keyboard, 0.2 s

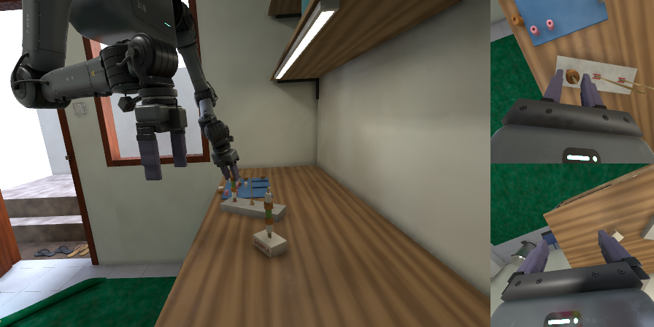R -164 96 447, 0 100 0, 20 0 98, 94. L -69 248 894, 20 92 32, 85 0 -52, 36. Base. Camera 394, -1 21 98, 100 6 0

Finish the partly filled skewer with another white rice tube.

L> a3 r11 s4
